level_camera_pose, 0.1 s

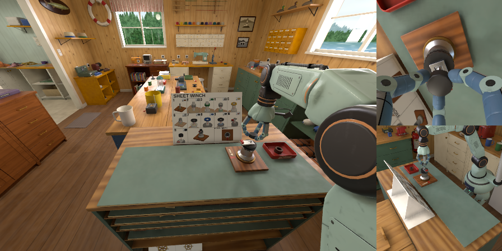R 293 352 442, 0 100 0, -74 0 -67, 29, tips 0 -23 146, 20 11 146, -20 11 146. Base. Head -2 34. Camera 523, 0 57 82, 100 0 0
R573588361500600500426500433029t500500500i500500500m500500500 B500500500 E500500

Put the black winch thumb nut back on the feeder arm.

R573592361500600501426501433014t500510496i488493494m512494494
